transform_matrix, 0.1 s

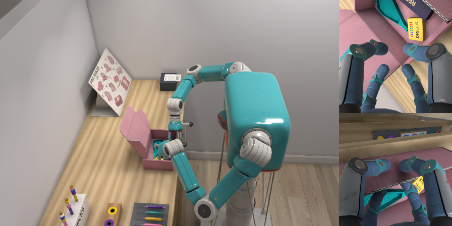R 378 -96 908, 0 47 -89, 71 62 33, 19, tips 0 -18 122, 16 0 122, 0 15 122, -14 0 122. L 435 48 999, 34 -61 -71, -83 16 -53, 32, tips 0 23 123, 22 0 123, 0 -22 123, -22 0 123. Base. Camera 268 1186 2196, 8 -76 -64, -100 -6 -5
right matrix: -0.704 0.710 -0.002 0.378 0.628 0.624 0.465 -0.096 0.332 0.326 -0.885 0.908; gripper: 0.019; thumb: 0.000 -0.018 0.122; index: 0.016 0.000 0.122; middle: 0.000 0.015 0.122; ring: -0.014 0.000 0.122
left matrix: -0.439 -0.832 0.340 0.435 -0.773 0.158 -0.614 0.048 0.457 -0.533 -0.713 0.999; gripper: 0.032; thumb: 0.000 0.023 0.123; index: 0.022 0.000 0.123; middle: 0.000 -0.022 0.123; ring: -0.022 0.000 0.123
base: 0.000 0.000 0.000

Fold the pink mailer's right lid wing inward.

right matrix: -0.704 0.710 -0.002 0.378 0.628 0.624 0.465 -0.096 0.331 0.326 -0.885 0.928; gripper: 0.034; thumb: 0.000 -0.023 0.123; index: 0.022 0.000 0.122; middle: 0.000 0.023 0.123; ring: -0.024 0.000 0.123
left matrix: -0.493 -0.824 0.279 0.427 -0.756 0.247 -0.606 0.038 0.430 -0.510 -0.745 0.997; index: 0.023 0.000 0.123; middle: 0.000 -0.023 0.123
